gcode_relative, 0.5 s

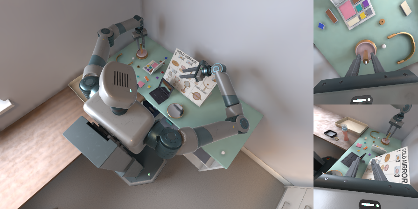R 594 -33 258, -13 78 -61, 98 20 5, 45. L 750 504 105, 0 0 -100, -90 44 0, 40. Base. Camera -66 -281 1110, 36 27 -89, 59 -81 0

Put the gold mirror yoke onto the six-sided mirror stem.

T2 G91 G1 X8.1 Y24.7 Z21.7 A0.0 B0.1 C2.5 S39.6
